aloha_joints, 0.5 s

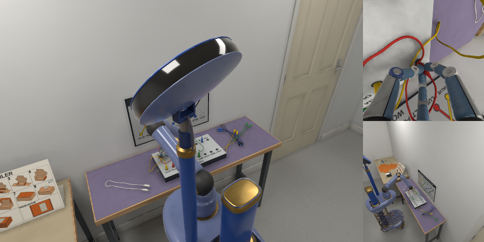R joints -13 59 -48 108 104 69 -137, 588 -71 79, 50 43 -75, 57 50 66, 6, tips 0 -8 144, 11 4 146, -13 4 146. Torso joints 593. Base. Camera -493 440 1157, 69 -45 -57, -58 -82 -6
[-0.221, 1.029, -0.835, 1.890, 1.816, 1.213, -2.383, 0.04, 0.000, -0.008, 0.144, 0.011, 0.004, 0.146, -0.013, 0.004, 0.146, 0.593, 0.000, 0.000, 0.000]

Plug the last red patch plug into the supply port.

[-0.215, 1.040, -0.826, 1.886, 1.826, 1.210, -2.392, 0.00, 0.000, -0.008, 0.143, 0.003, 0.002, 0.142, -0.005, 0.002, 0.142, 0.593, 0.000, 0.000, 0.000]
